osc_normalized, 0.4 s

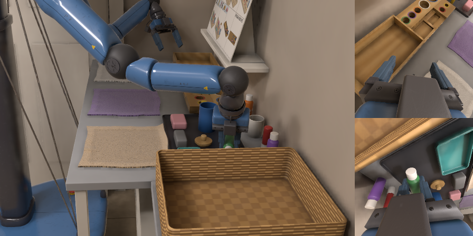R 628 -457 58, 10 29 -95, -97 25 -2, 30. L 521 323 126, 36 -56 -75, -84 -54 0, 94. Base. Camera 361 -1495 624, 10 90 -42, 99 -9 4

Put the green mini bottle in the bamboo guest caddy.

[-0.125, 0.136, 0.211, -0.225, -0.180, 0.259, 0.46, 0.000, 0.000, 0.000, 0.000, 0.000, 0.000, -1.00, 0.000, 0.000, 0.000]
